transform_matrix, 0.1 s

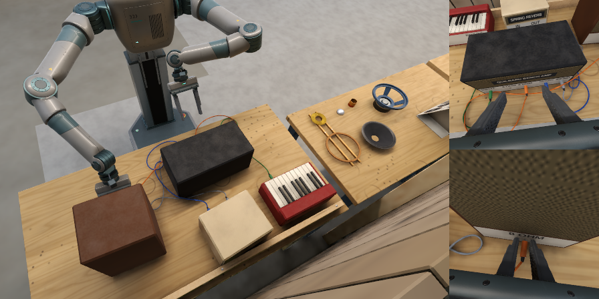R 843 -392 54, 55 -3 -83, -5 -100 0, 24. L 578 32 216, 57 2 -82, 4 -100 0, 80. Base. Camera 1328 -250 1168, -45 30 -84, 45 89 8
right matrix: 0.832 -0.046 0.552 0.843 -0.036 -0.999 -0.030 -0.392 0.553 0.005 -0.833 0.054; gripper: 0.024
left matrix: 0.821 0.036 0.570 0.578 0.031 -0.999 0.017 0.032 0.570 0.004 -0.821 0.216; gripper: 0.080
base: 0.000 0.000 0.000

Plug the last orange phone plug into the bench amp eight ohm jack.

right matrix: 0.830 -0.046 0.555 0.841 -0.036 -0.999 -0.030 -0.392 0.556 0.005 -0.831 0.053
left matrix: 0.820 0.036 0.571 0.578 0.030 -0.999 0.019 0.031 0.572 0.002 -0.820 0.216
